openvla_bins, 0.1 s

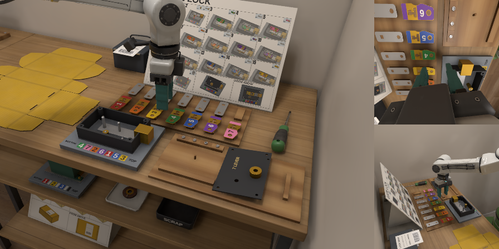R -57 -64 796, -4 80 59, -16 58 -80, 43. Base. Camera 1368, 4 -80 -60

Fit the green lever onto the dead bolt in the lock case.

133 124 134 129 95 103 116 128 128 128
